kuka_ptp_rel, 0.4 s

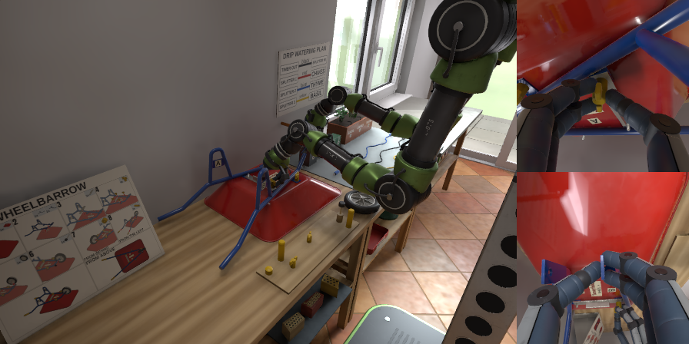R joints -6 12 94 14 -64 -167, 605 -88 175, 0 37 -93, -100 0 0, 0, tips 0 -7 144, 12 7 146, -12 6 146. L joints -9 2 100 -30 -71 -101, 577 169 134, 30 -21 -93, 51 86 -3, 5, tips 0 10 145, 12 -13 146, -12 -11 146. Torso joints 717. Base. Camera -59 967 730, 58 -66 -48, -75 -66 1

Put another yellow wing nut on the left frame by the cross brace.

R: GRIP(0.1)
L: PTP_REL {A1 2.56, A2 0.23, A3 -0.33, A4 8.40, A5 4.01, A6 -12.64}
L: GRIP(0.0)
